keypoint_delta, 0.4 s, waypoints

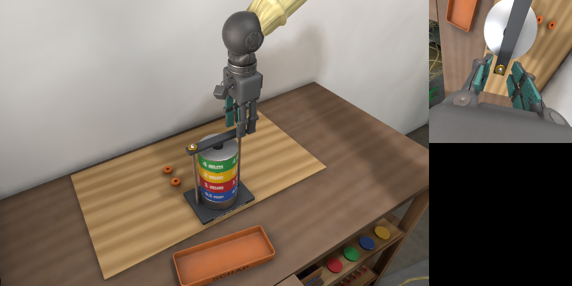R 52 492 642, 0 100 0, -50 0 86, 40. Base. Camera 748, -2 65 76, 100 3 0

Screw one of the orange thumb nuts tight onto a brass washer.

R490450500509500507491500493 B500500500
